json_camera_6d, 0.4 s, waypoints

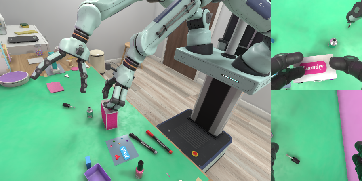R -295 -36 610, -43 90 9, -76 -30 -57, 152, tips 0 -92 176, 15 90 178, -15 90 178. L -124 49 643, -55 79 27, -35 -51 79, 47, tips 0 35 159, 15 -34 160, -15 -34 160. Camera 515, 8 -83 -55
{"right": {"position": [-0.295, -0.036, 0.610], "rotation": [0.490, 0.314, -0.813, -0.761, -0.302, -0.575], "gripper": 0.152, "thumb": [0.000, -0.092, 0.176], "index": [0.015, 0.090, 0.178], "middle": [-0.015, 0.090, 0.178]}, "left": {"position": [-0.124, 0.049, 0.643], "rotation": [-0.760, -0.339, -0.555, -0.348, -0.508, 0.788], "gripper": 0.047, "thumb": [0.000, 0.035, 0.159], "index": [0.015, -0.034, 0.160], "middle": [-0.015, -0.034, 0.160]}}

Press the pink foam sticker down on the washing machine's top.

{"right": {"position": [-0.295, -0.036, 0.610], "rotation": [0.490, 0.314, -0.813, -0.760, -0.303, -0.575], "gripper": 0.152, "thumb": [0.000, -0.091, 0.177], "index": [0.015, 0.090, 0.178], "middle": [-0.015, 0.090, 0.178]}, "left": {"position": [-0.132, 0.044, 0.659], "rotation": [-0.755, -0.345, -0.558, -0.348, -0.511, 0.786], "gripper": 0.047, "thumb": [0.000, 0.036, 0.159], "index": [0.015, -0.034, 0.160], "middle": [-0.015, -0.034, 0.160]}}
